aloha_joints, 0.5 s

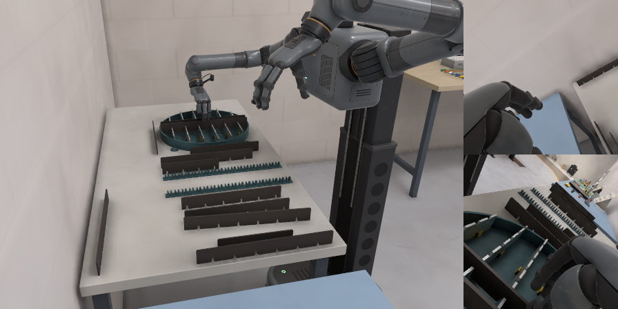R joints -3 66 3 88 108 -92 -94, 407 -467 87, 1 8 -100, -2 100 8, 11, tips 17 33 123, 25 61 125, 6 61 125, -13 41 66. L joints 69 126 -57 106 -68 64 -171, 469 415 454, 0 1 -100, -100 -9 -1, 96, tips 17 13 122, 29 -106 123, 6 -107 125, -18 -107 121. Torso joints 752. Base. Camera 850 1177 725, -29 -85 -44, -94 33 0
[1.205, 2.193, -0.988, 1.847, -1.195, 1.110, -2.979, 1.00, 0.017, 0.013, 0.122, 0.029, -0.106, 0.123, 0.006, -0.107, 0.125, -0.018, -0.107, 0.121, -0.050, 1.158, 0.056, 1.535, 1.881, -1.614, -1.646, 0.12, 0.017, 0.033, 0.123, 0.025, 0.061, 0.125, 0.006, 0.061, 0.125, -0.013, 0.041, 0.066, 0.752, 0.000, 0.000, 0.000]

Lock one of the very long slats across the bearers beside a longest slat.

[1.204, 2.195, -0.989, 1.849, -1.195, 1.107, -2.978, 1.00, 0.017, 0.013, 0.122, 0.029, -0.106, 0.123, 0.006, -0.107, 0.125, -0.018, -0.107, 0.121, -0.094, 1.146, 0.024, 1.858, 1.847, -1.448, -1.362, 0.12, 0.017, 0.033, 0.123, 0.024, 0.061, 0.125, 0.006, 0.060, 0.125, -0.013, 0.041, 0.066, 0.753, 0.000, 0.000, 0.000]
